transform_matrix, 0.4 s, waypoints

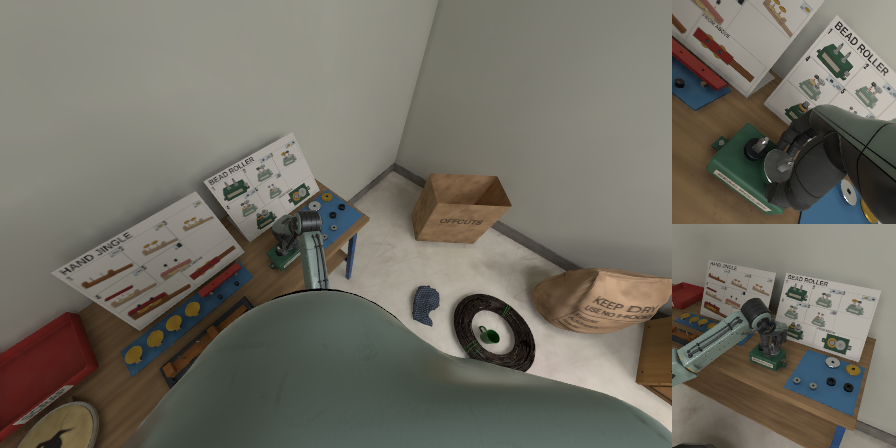R 574 75 68, 1 -2 -100, 79 62 -1, 50, tips 20 19 149, 31 88 150, 8 88 150, -14 51 68. Camera 100 -15 842, 55 -12 -82, -21 -98 0
matrix: -0.616 0.787 0.007 0.574 0.787 0.617 -0.017 0.075 -0.018 -0.005 -1.000 0.068; gripper: 0.050; thumb: 0.020 0.019 0.149; index: 0.031 0.088 0.150; middle: 0.008 0.088 0.150; ring: -0.014 0.051 0.068

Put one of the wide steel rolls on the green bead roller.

matrix: -0.610 0.793 0.008 0.574 0.792 0.610 -0.017 0.075 -0.018 -0.004 -1.000 0.080; gripper: 0.053; thumb: 0.020 0.017 0.148; index: 0.031 0.089 0.150; middle: 0.008 0.089 0.150
